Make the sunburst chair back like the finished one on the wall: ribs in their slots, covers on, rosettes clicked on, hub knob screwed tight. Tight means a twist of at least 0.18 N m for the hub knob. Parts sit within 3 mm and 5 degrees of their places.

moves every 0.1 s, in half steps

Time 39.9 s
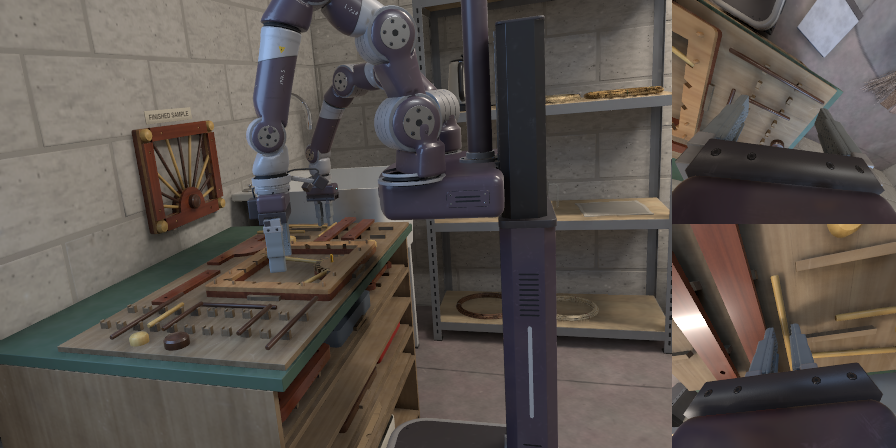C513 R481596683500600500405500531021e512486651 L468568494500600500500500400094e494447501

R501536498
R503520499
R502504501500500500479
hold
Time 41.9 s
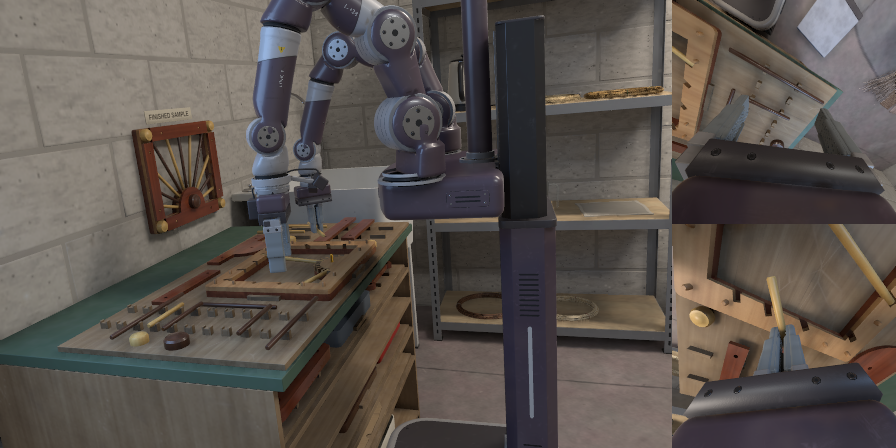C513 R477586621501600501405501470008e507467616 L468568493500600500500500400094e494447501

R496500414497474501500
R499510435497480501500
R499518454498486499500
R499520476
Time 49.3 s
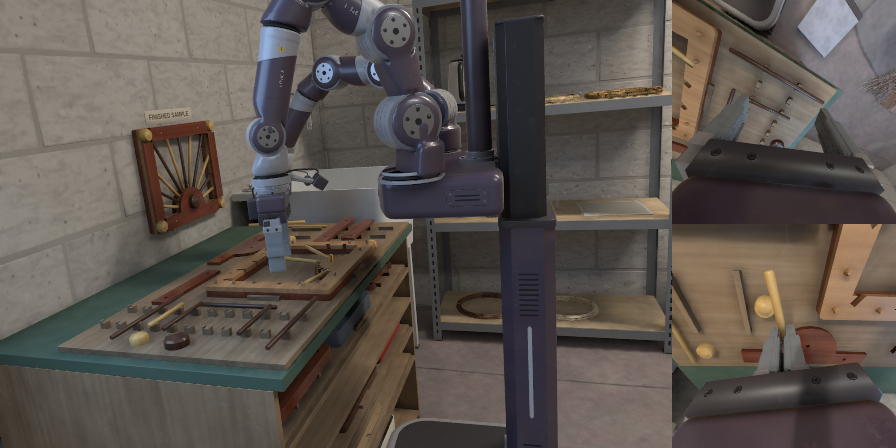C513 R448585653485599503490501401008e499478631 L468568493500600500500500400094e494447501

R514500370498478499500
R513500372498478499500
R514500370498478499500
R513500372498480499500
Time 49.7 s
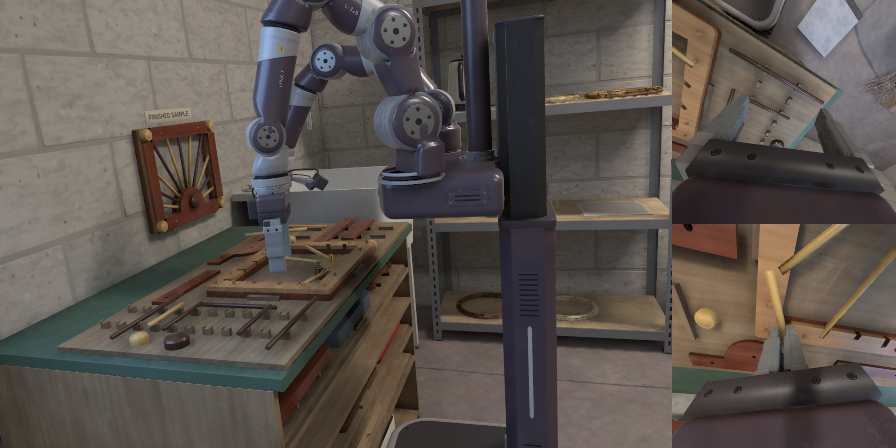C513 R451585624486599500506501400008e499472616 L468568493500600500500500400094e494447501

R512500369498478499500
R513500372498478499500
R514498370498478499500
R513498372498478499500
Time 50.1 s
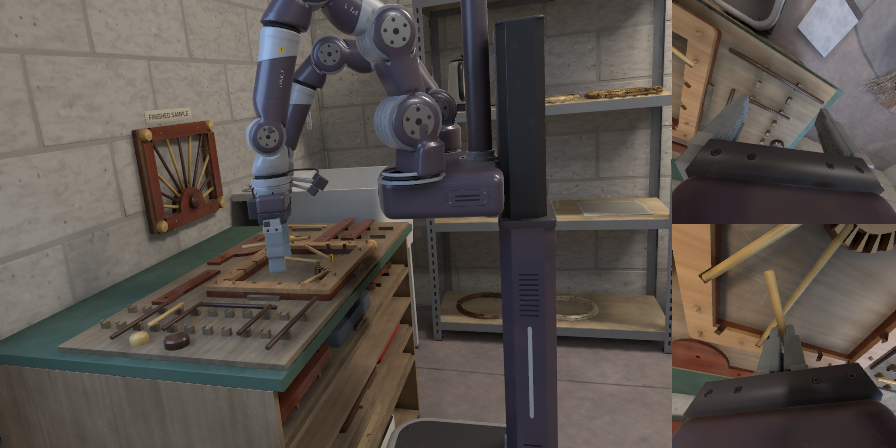C513 R453585596486599498522501402008e499470599 L468568493500600500500500400094e494447501

R513500373498478499500
R513500378498480499500
R512500391497482501500
R511500405497484501500
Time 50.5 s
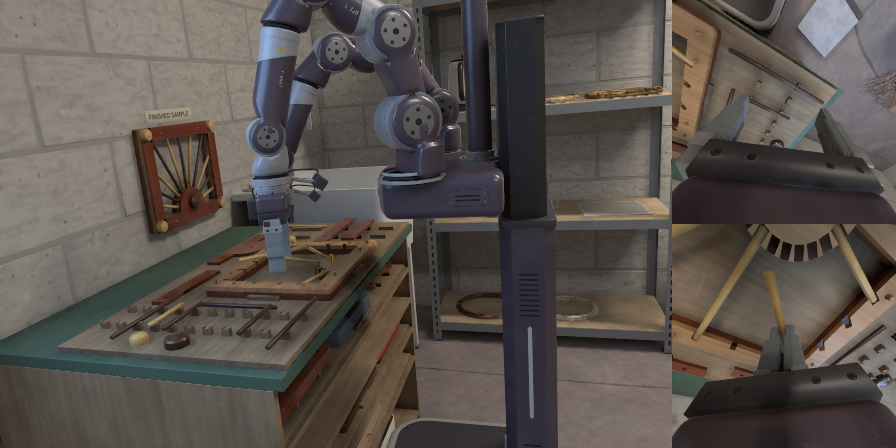C513 R456585570487599496536501407008e501471584 L468568493500600500500500400094e494447501

R510510428498486499500
R507520451498490499500
R503522476
R501518492
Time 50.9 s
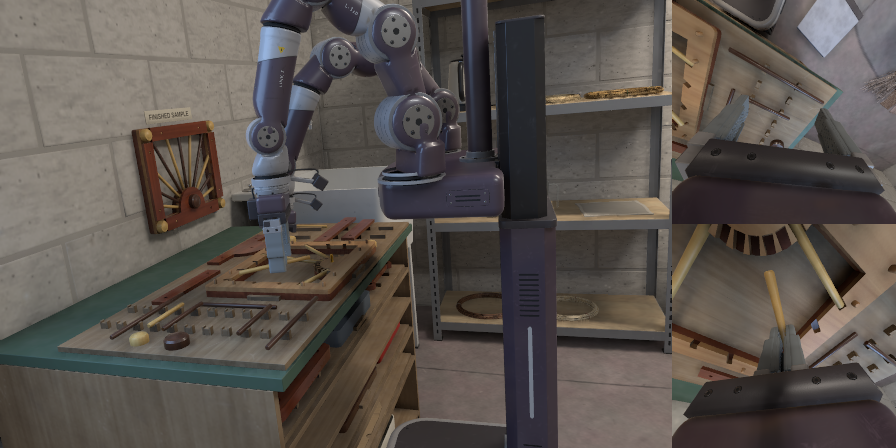C513 R457589558488599494543500410008e501475577 L468568493500600500500500400094e494447501

R503510499
hold
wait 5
R501498503
hold
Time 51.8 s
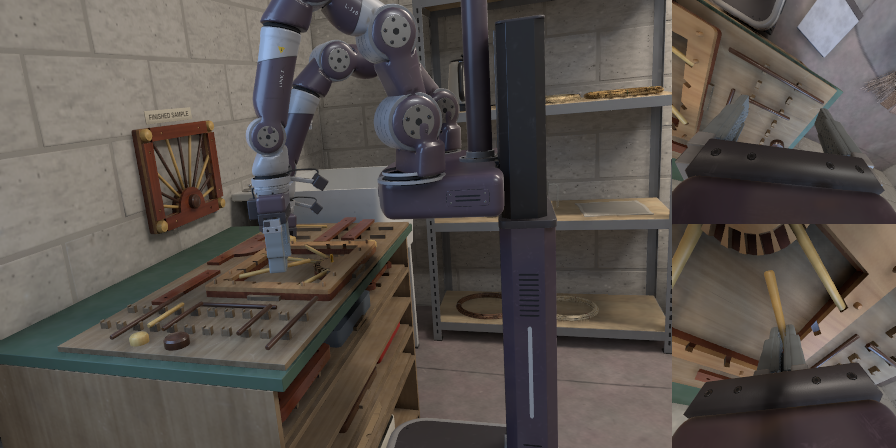C513 R457590558487599494543500410008e500476577 L468568493500600500500500400094e494447501

hold
hold
R519506508
R533514514
R531518513
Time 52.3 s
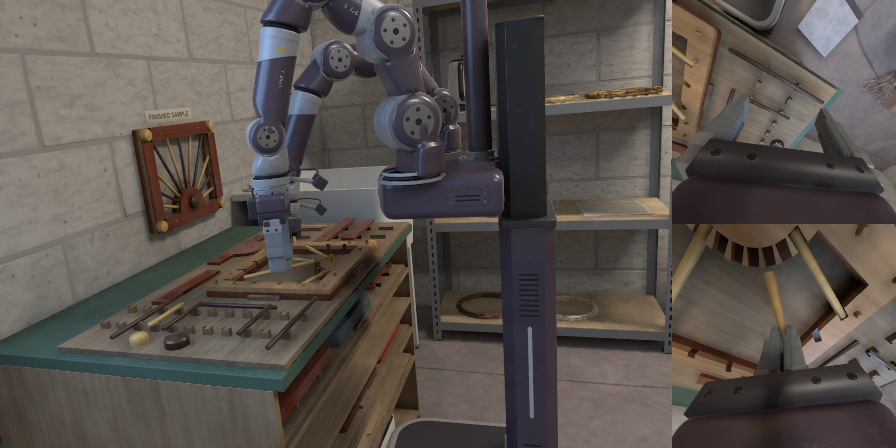C513 R460592560487599494543500410008e501476577 L468568493500600500500500400094e494447501

R524520510
R513520505
R505520504
R503512503
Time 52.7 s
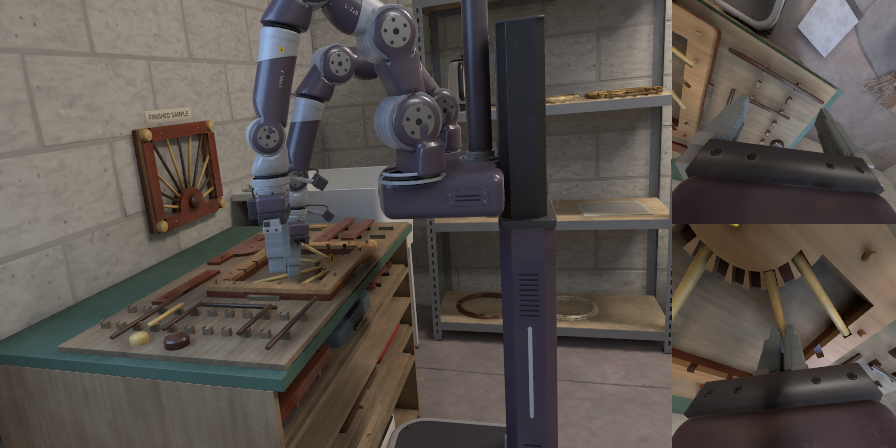C513 R463597561488599494543500410008e500478577 L468568493500600500500500400094e494447501

R502502501499500502500
R502500501
hold
R502500501497500501510
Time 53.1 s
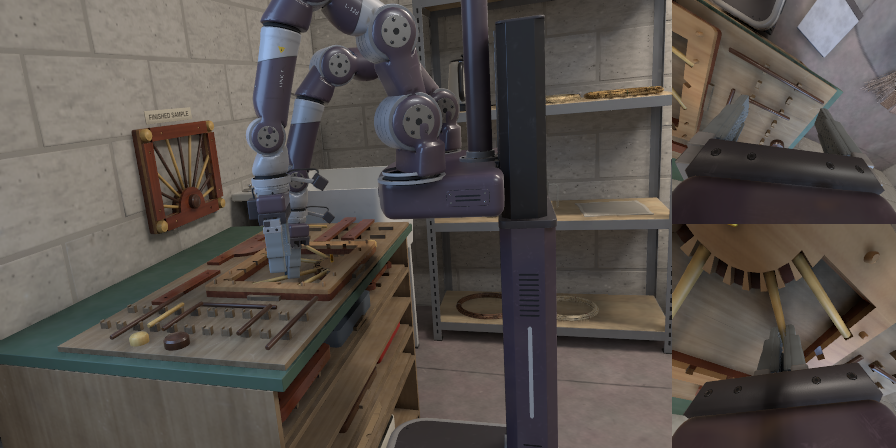C513 R463597561488599494543500410011e500479577 L468568493500600500500500400094e494447501

R502500501497500501509
R501492503
R501466503
R501442507
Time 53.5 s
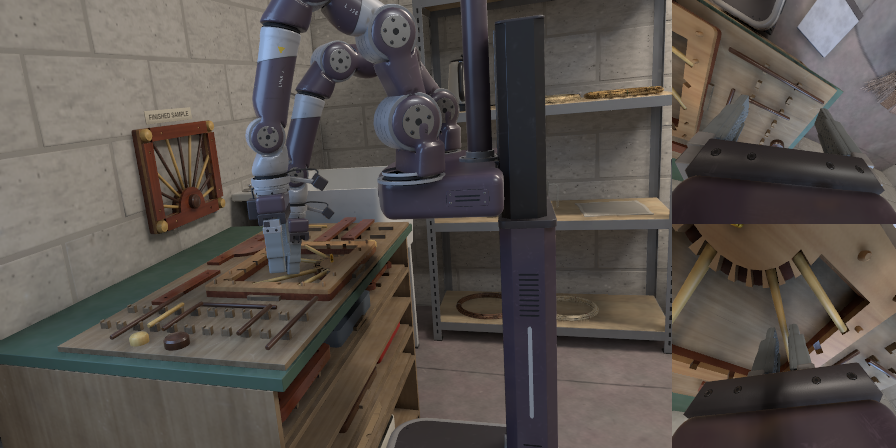C513 R463592561487599493543499410017e501476578 L468568493500600500500500400094e494447501

R502440542501506498500
R503452583501514498504
R500472610501518498500
R500492621501520498500
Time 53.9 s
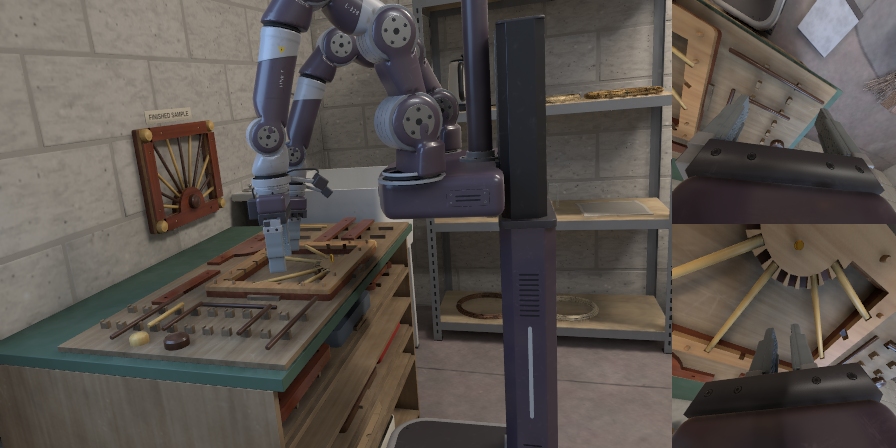C513 R463584580487599494534499406021e504467588 L468568493500600500500500400094e494447501

R501500626503522499500
R502500628503522497500
R502500628503522497500
R503500626503522499500
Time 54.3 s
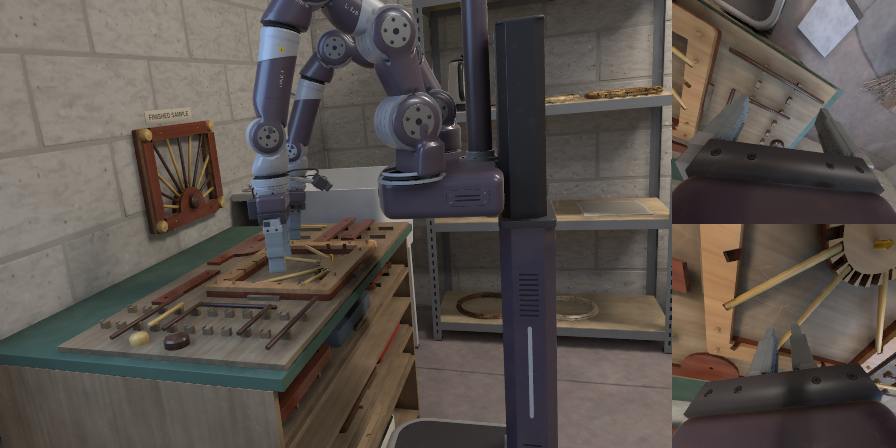C513 R463584608488599497517499402021e503467604 L468568493500600500500500400094e494447501

R504500629503522499500
R503500626501520498500
R501500626501520498500
R502500628503522499500
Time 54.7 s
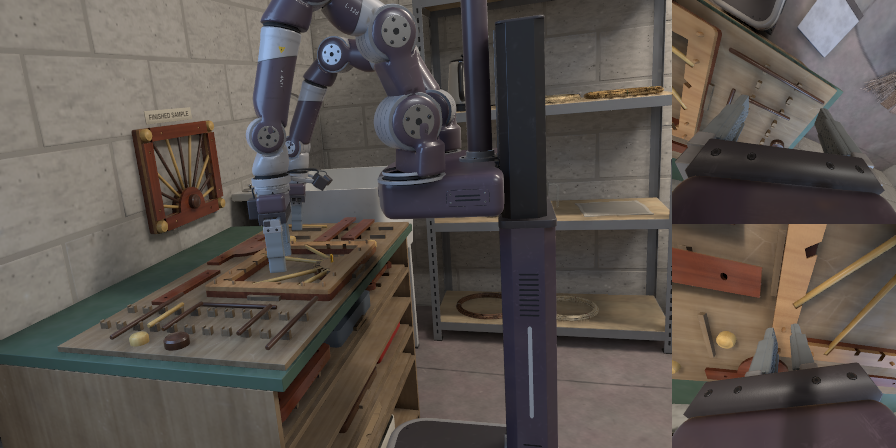C513 R462584635489599498502498400021e504469621 L468568493500600500500500400094e494447501

R502500628503522499500
R503500626503522497500
R501498626503522497500
R501500626503522499500
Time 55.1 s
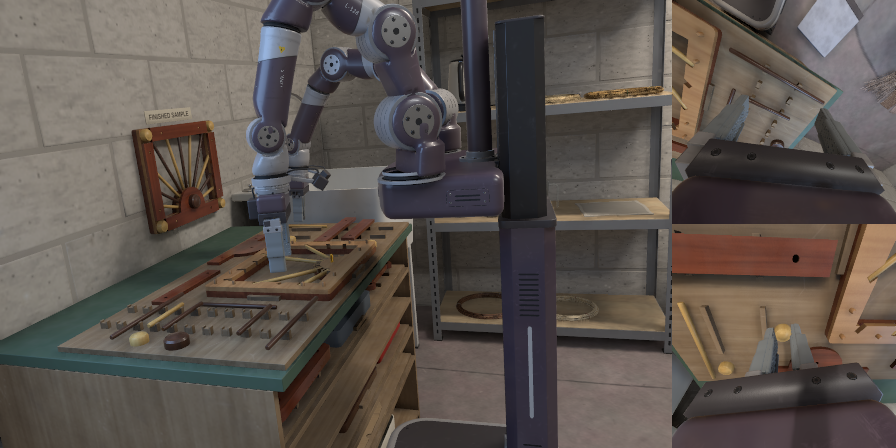C513 R462584663491600500485499401021e506474636 L468568493500600500500500400094e494447501

R503500626501522498500
R503500626501520498500
R503500626503520499500
R501502624503522499500
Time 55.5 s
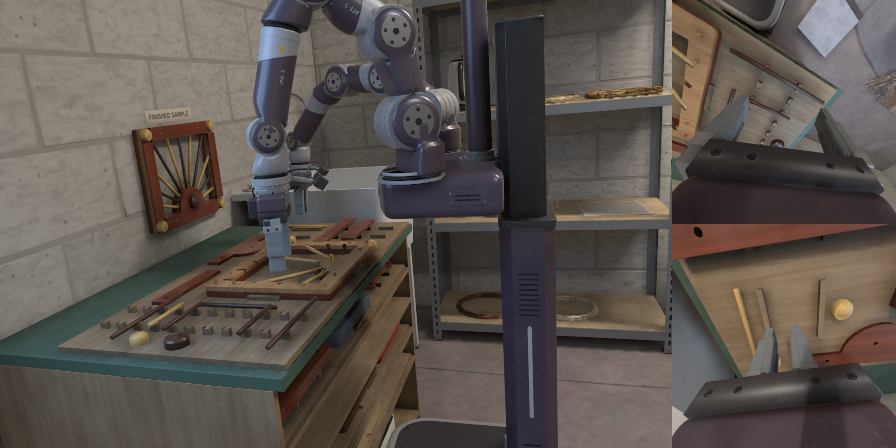C513 R462584691493600501470499405021e507485650 L468568494500600500500500400094e494447501

R500510610503520499500
R501522587503516499500
R502532553
R502536520502504501500
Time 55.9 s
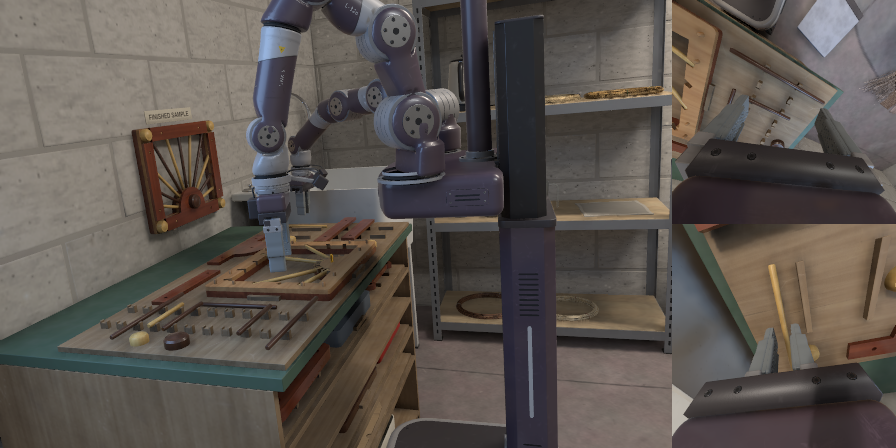C513 R462590707494600502461499408021e508502659 L468568494500600500500500400094e494446501

R500522504
R500506500
hold
hold
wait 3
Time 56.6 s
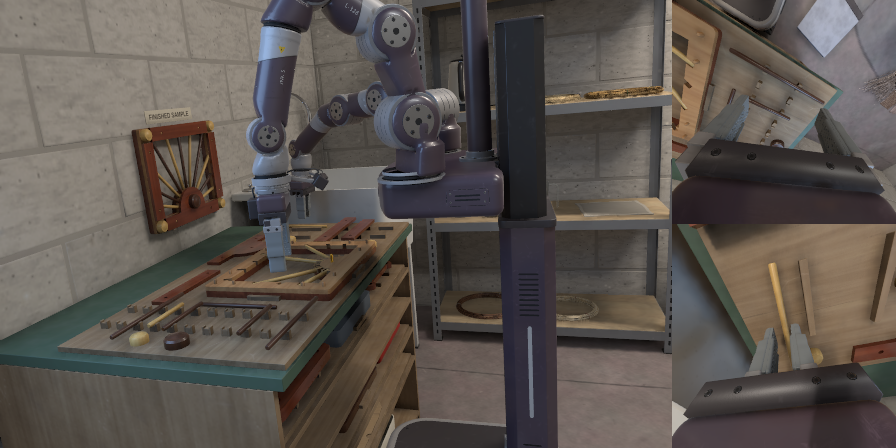C513 R462592707494600502461500408021e508505660 L468568494500600500500500400094e494447501

R502498496
hold
hold
hold
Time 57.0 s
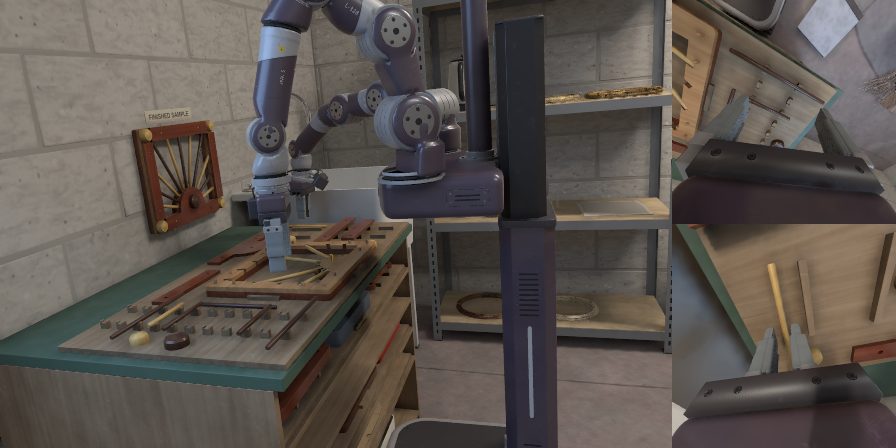C513 R462592707494600503461500408021e508505660 L468568494500600500500500400094e494447501

R499516497
R498534499
R497538501
R498534499
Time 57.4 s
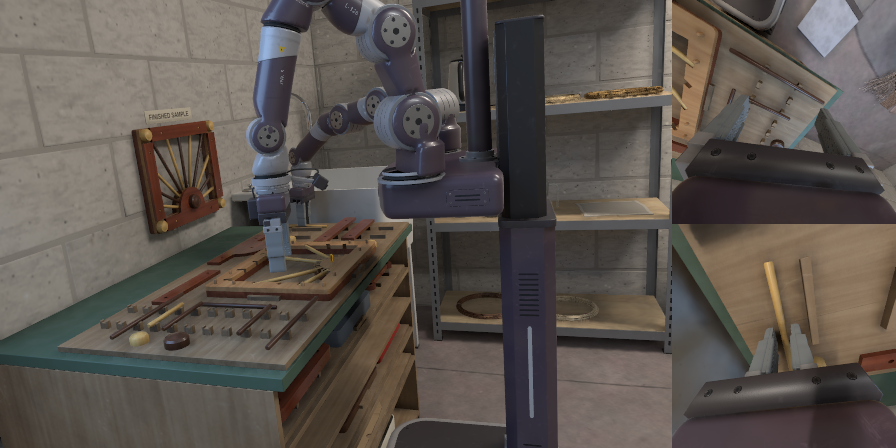C513 R461599707494600502461500408021e507511660 L468568494500600500500500400094e494447501

R499518497
R501504498502500501479
hold
hold
hold
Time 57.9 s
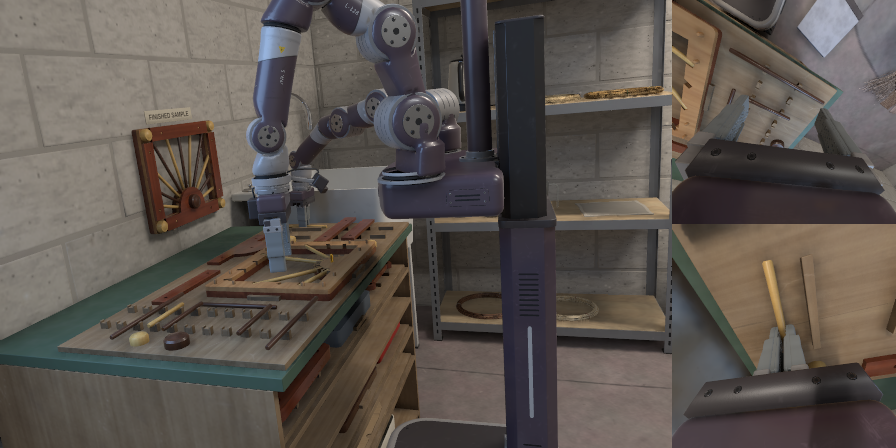C513 R461601707494600503461500408008e507514660 L468568494500600500500500400094e494447501

R503494499
R503468499
R500440494
R498426469500498500500
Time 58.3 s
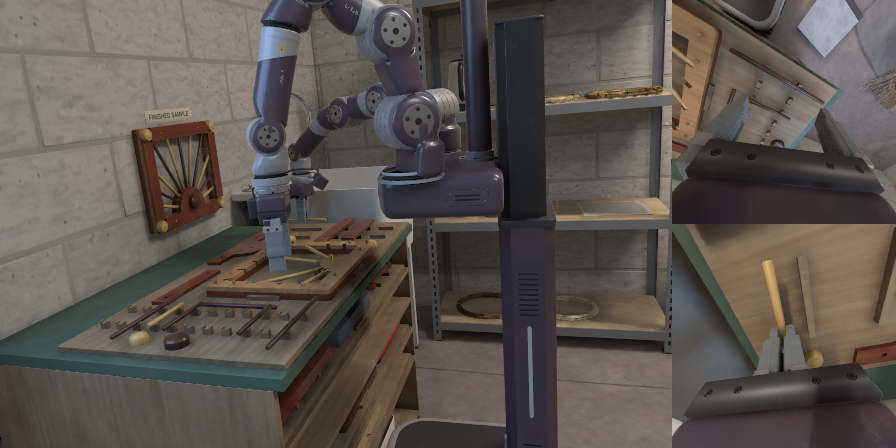C513 R461593706493600503461500408008e507507659 L468568494500600500500500400094e494446501

R498430436498494499500
R497456406498492499500
R493484385498492499500
R492496376498492499500
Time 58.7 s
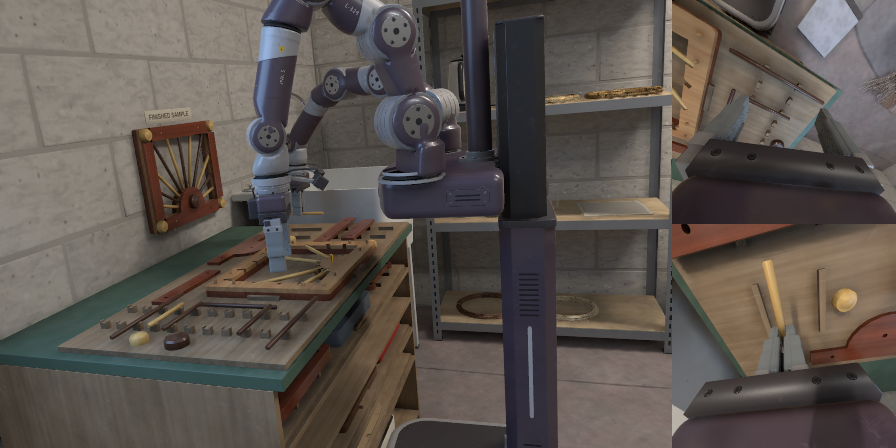C513 R459585684493600503466501406008e506487650 L468568494500600500500500400094e494447501

R492498376498490499500
R492498376498490499500
R493498374498490499500
R493500374498492499500
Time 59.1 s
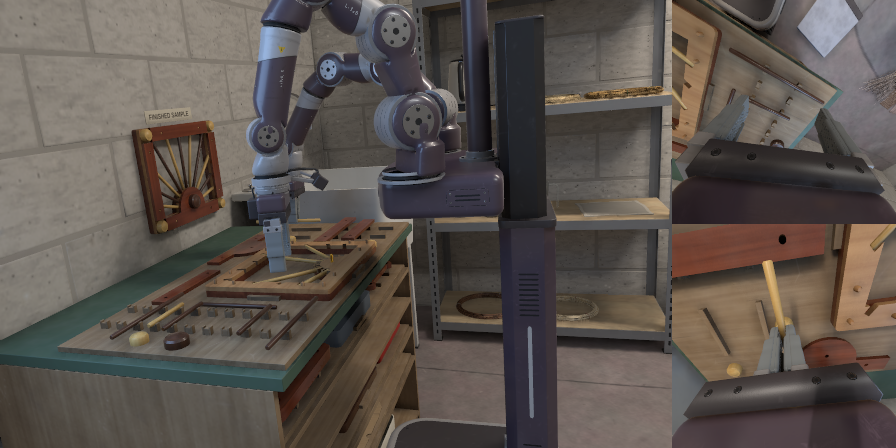C513 R458585657493600503473501404008e503477635 L468568493500600500500500400094e494447501

R491500378498492499500
R491500378498490499500
R491498378498490499500e481482434 Le502500501
R492498376498490499500
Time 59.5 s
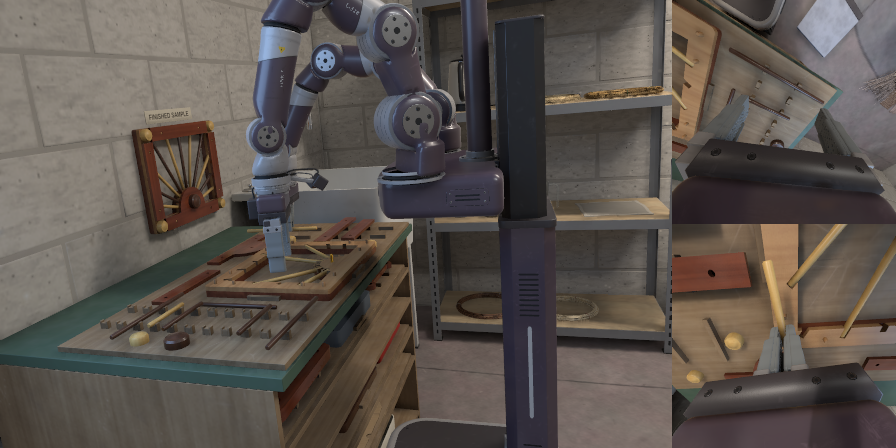C513 R456585630493600502479501402008e499472620 L468568493500600500500500400094e495447501

R492500376498490499500
R492500376497490501500
R492500376497490501500
R494500381498492499500
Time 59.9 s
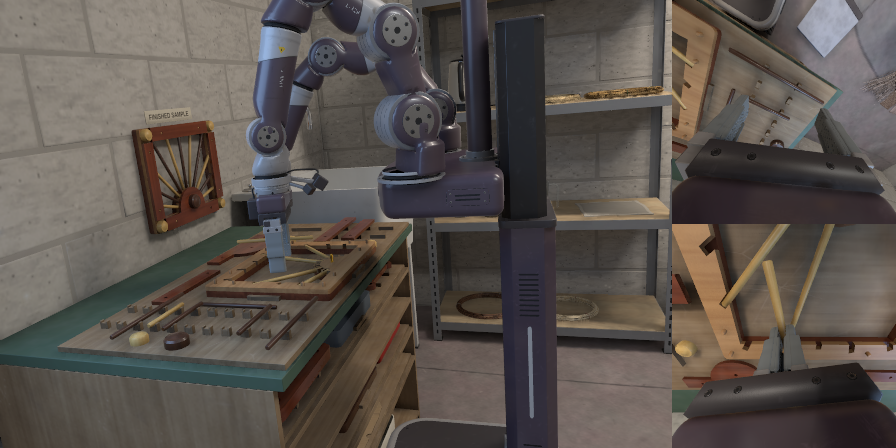C513 R454585603493600502486501401008e498471604 L468568493500600500500500400094e495447501

R493500385498492499500
R493500400497492501500
R493500415497494501500
R497508434498494499500
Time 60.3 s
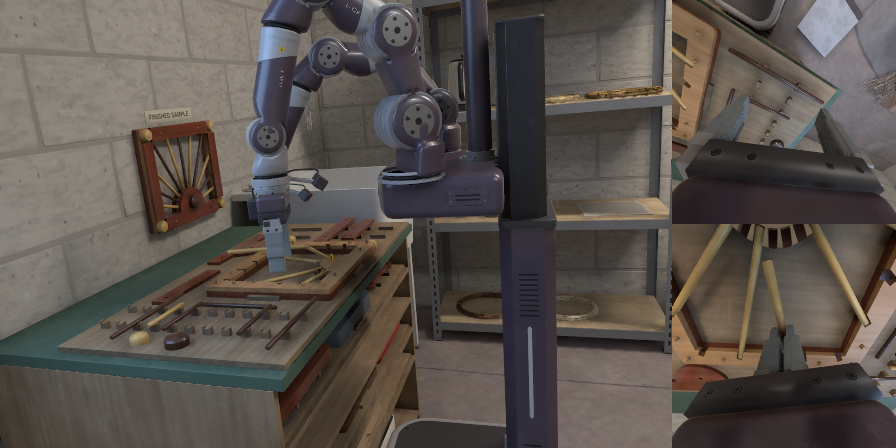C513 R452586582493600501491500400008e497472591 L468568493500600500500500400094e495447501

R498520456500496500500
R500522478
R500518494
hold
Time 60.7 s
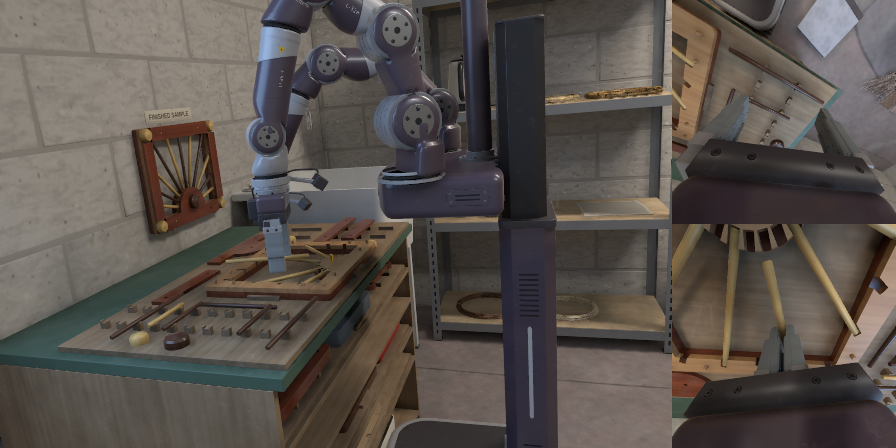C513 R452590578493600501493500400008e496476587 L468568493500600500500500400094e495447501

hold
hold
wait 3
R504500502
R503500503
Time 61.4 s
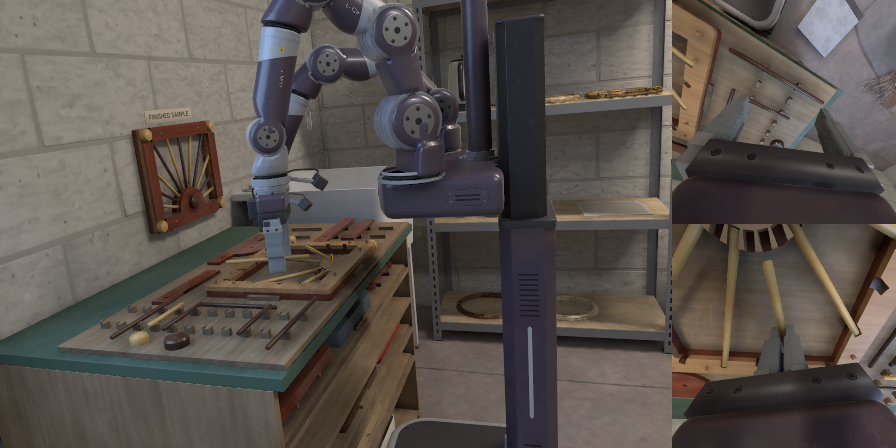C513 R452590578493600501493500400008e495477587 L468568493500600500500500400094e495447501

hold
hold
hold
R519506501
R534516501497500501500
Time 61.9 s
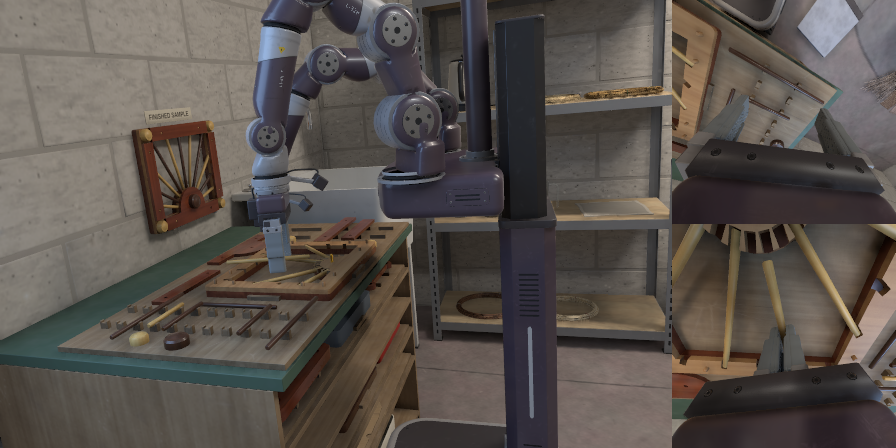C513 R454591578493600501492500400008e496477587 L468568493500600500500500400094e495447501

R530520499
R520518499
R511520500
R506520500
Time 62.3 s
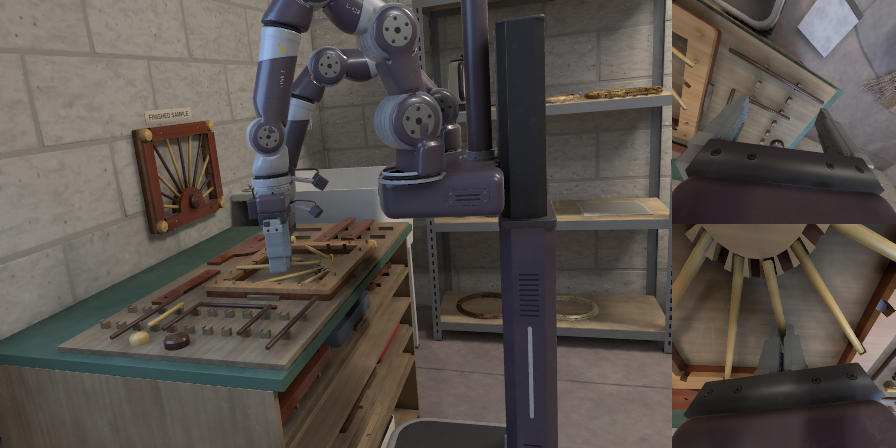C513 R458595578492600500492499400008e496478586 L468568493500600500500500400094e495447501

R504514502
R501504503
hold
hold
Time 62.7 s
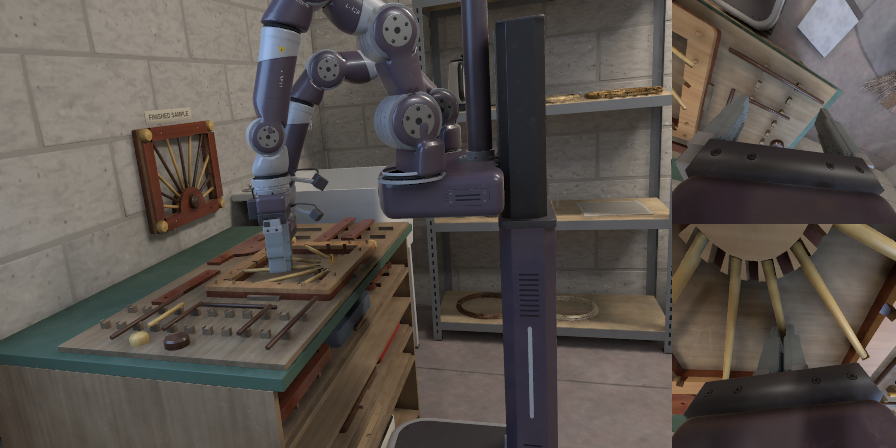C513 R458597578493600500492499400008e495480586 L468568493500600500500500400094e495447501

R501500503501500503500
hold
R501500503501500503510
R501500503499500502509
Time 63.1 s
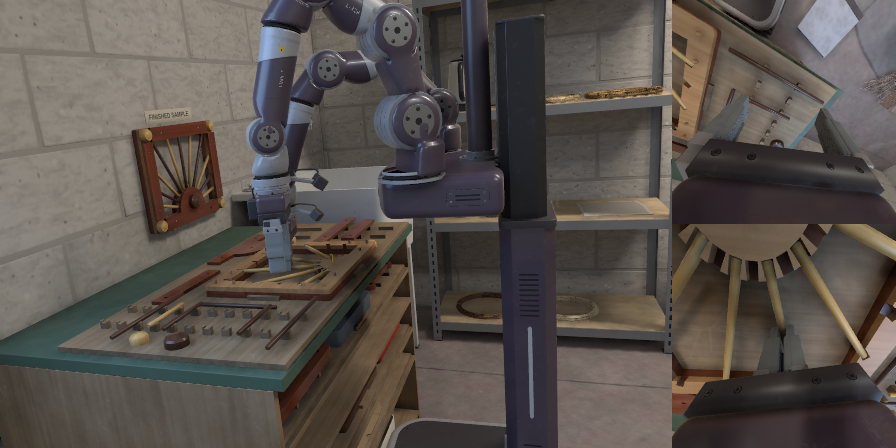C513 R458597578493600500492499400018e495480586 L468568493500600500500500400094e495447501

R502482501 L495502511500502500460
R502450501 L480510528500508500460
R515434517502504501500 L463520550500514500460
R537434547501510498500 L449526566500518500466
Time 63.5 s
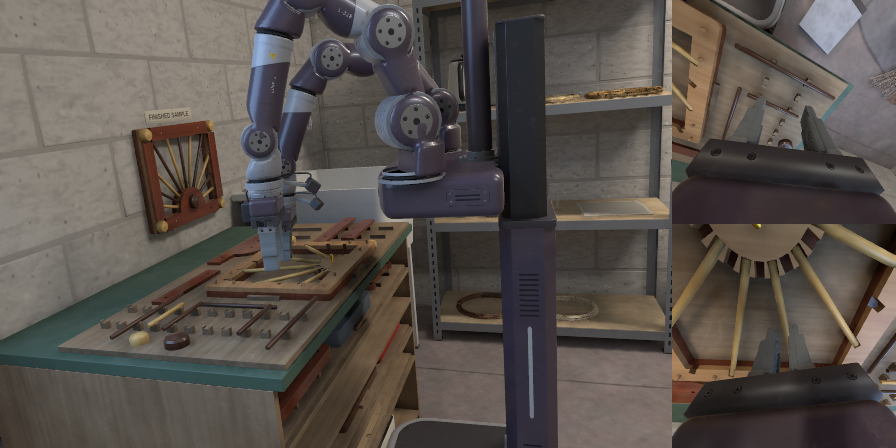C513 R460589579492600500491499400017e499472587 L463571499500600500494500400045e490449504

R559446574499514497500 L442530578501520503500
R571464590499516497500 L437534585501522503500
R577476596500520496500 L437534585502522501500
R579478597500520496500 L436534582502522501500
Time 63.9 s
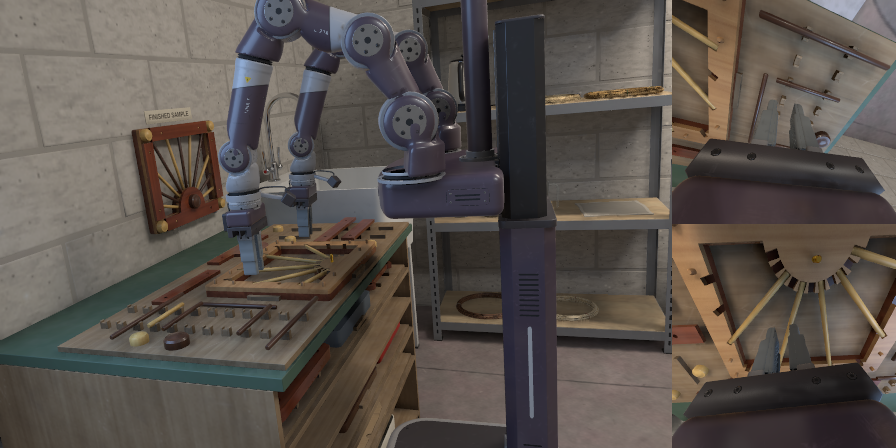C513 R473580597494600500479498402017e508461599 L449579516501600499479500402021e479458515

R582478596502520496500 L445538572501520503500
R580478595502520494500 L458546554501516503500
R582478596500520494500 L475546535502510501500
R579478597500520496500 L490540515
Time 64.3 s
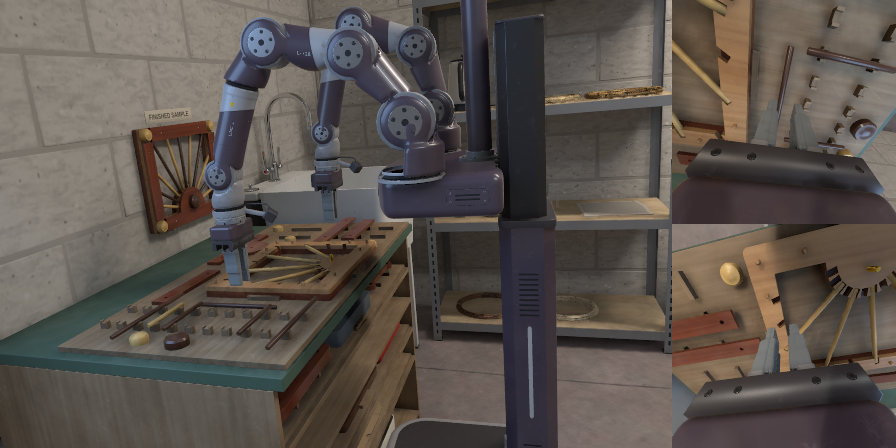C513 R491575619496600500464499407017e518454612 L439588528501600499467500406021e471469523

R579480597502520496500 L498526504501502503500
R581480598502520496500
R577480592500518496500
R570480583500518496500
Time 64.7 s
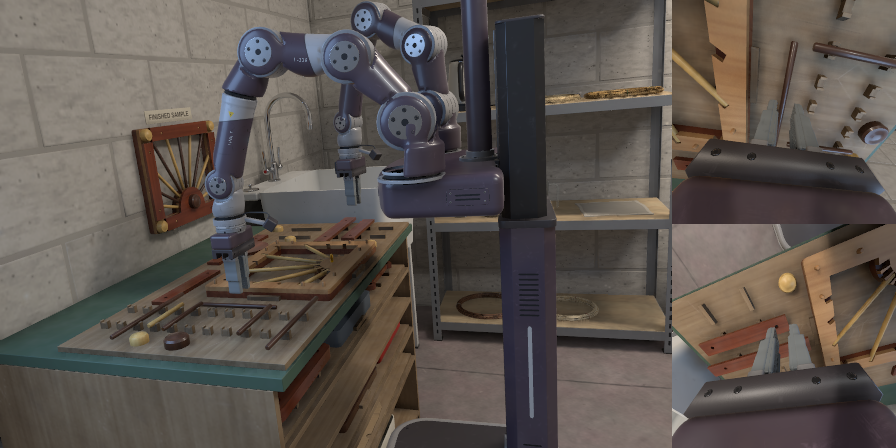C513 R507571640498600499451498413017e530450624 L439592529500600500466500406021e469472523

R558484569502514496500
R543490548502510496500
R525494528502506496500
R511496511
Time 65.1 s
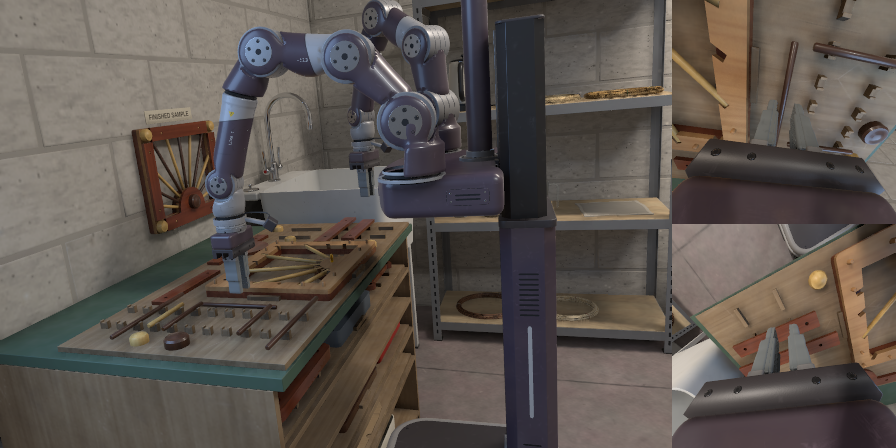C513 R516569651499600499444499417017e536448630 L439592529500600500466500406021e469472523

hold
hold
hold
hold
